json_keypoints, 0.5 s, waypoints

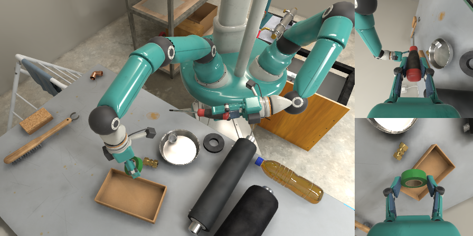R 519 -527 116, 8 13 -99, 96 25 11, 61. L 423 -235 198, -17 -95 -26, -4 27 -96, 29. Camera 846 -436 814, -57 9 -82, 16 99 0
{"right": {"points": [509.2, -543.1, 234.5, 480.4, -537.6, 111.3, 558.2, -517.3, 120.6]}, "left": {"points": [442.9, -121.3, 229.6, 421.8, -228.8, 174.9, 423.6, -241.9, 221.7]}}

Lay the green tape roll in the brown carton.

{"right": {"points": [538.1, -545.3, 187.5, 529.3, -605.1, 77.8, 594.0, -574.7, 79.4]}, "left": {"points": [443.1, -121.2, 229.4, 422.5, -232.5, 188.5, 423.3, -238.0, 208.1]}}
